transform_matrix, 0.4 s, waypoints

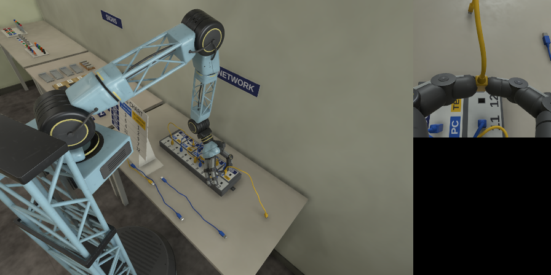R 459 -403 145, -28 -70 -66, -93 38 0, 8, tips 0 -18 157, 30 95 176, 0 13 159, -30 95 176. Base. Camera -250 -558 1050, 68 26 -69, 41 -91 6
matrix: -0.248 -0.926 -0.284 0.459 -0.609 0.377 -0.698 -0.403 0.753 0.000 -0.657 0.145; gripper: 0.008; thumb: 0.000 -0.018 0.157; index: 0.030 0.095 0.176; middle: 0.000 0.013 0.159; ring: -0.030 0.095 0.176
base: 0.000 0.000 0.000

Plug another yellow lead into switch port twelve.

matrix: -0.243 -0.929 -0.278 0.458 -0.611 0.369 -0.700 -0.399 0.753 0.000 -0.658 0.083; gripper: 0.000; thumb: 0.000 -0.003 0.148; middle: 0.000 -0.010 0.145
